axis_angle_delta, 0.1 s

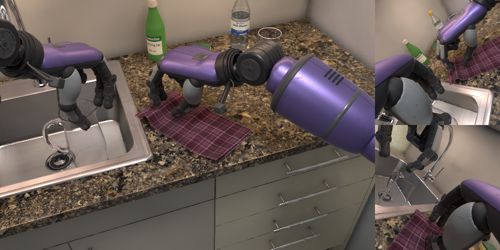R 948 107 39, 29 28 -91, 69 60 40, 34, tips 26 51 217, 42 111 219, 11 112 219, -17 70 116, -37 68 104. L 867 305 123, 7 -5 -100, -80 60 -9, 54, tips 27 -42 217, 41 -122 219, 11 -122 219, -17 -70 115, -38 -68 104. Camera 113 202 713, 73 -13 -67, -21 -98 -4

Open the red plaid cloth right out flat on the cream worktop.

right position: 0.8 0.6 0.2; rotation: -0.70 0.15 -0.70 2.2; gripper: 3.4; thumb: 0.0 0.1 0.0; index: -0.1 0.0 0.1; middle: 0.0 0.0 0.0; ring: 0.0 0.0 0.0; little: 0.1 0.0 0.0
left position: 0.0 0.0 0.0; rotation: -0.47 0.78 -0.41 0.1; gripper: 5.4; thumb: 0.0 -0.1 0.0; ring: 0.0 0.0 0.0; little: 0.0 0.0 0.0
